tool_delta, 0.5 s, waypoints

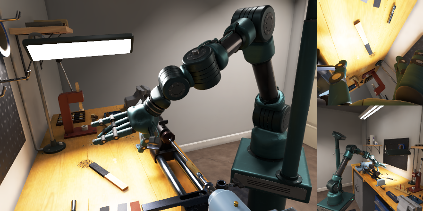R -124 320 602, -63 76 12, -72 -53 -44, 126, tips 0 -71 146, 35 103 129, 12 74 147, -12 74 147, -35 103 129. Camera 447, -2 32 95, 100 5 0

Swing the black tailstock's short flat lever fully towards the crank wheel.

R499493499503500500500t500471481i500500500m500500500r500500500l500500500
